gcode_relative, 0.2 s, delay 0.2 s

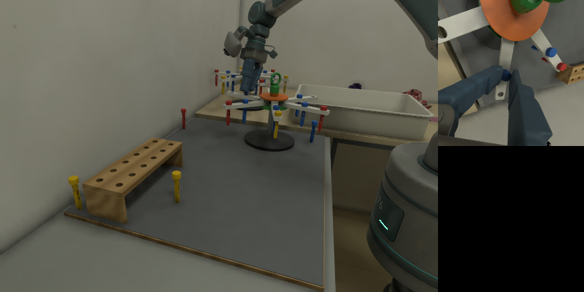R 566 -347 189, 15 26 -95, 51 81 30, 17. Base. Camera 485 648 409, 15 -90 -41, -98 -18 3

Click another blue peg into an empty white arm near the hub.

G91 G1 X-0.6 Y0.5 Z-6.1 A0.0 B0.0 C0.0 S8.1
